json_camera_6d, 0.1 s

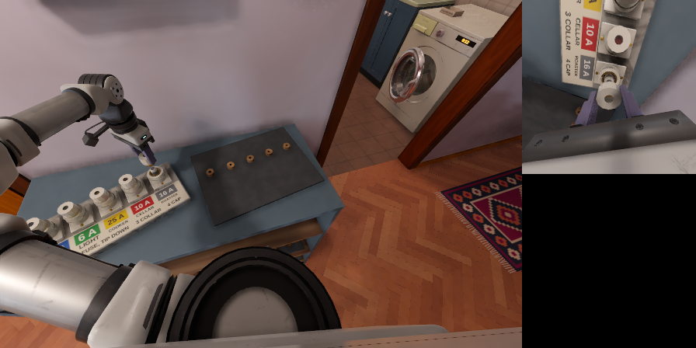R -354 -52 643, 0 60 80, -88 -38 29, 39. Base. Camera 1423, 0 -60 -80
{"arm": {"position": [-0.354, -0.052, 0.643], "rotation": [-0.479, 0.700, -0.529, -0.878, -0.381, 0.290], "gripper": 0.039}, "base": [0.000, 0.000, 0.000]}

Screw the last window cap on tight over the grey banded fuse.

{"arm": {"position": [-0.358, -0.049, 0.643], "rotation": [-0.409, 0.728, -0.550, -0.913, -0.325, 0.248], "gripper": 0.030}, "base": [0.000, 0.000, 0.000]}
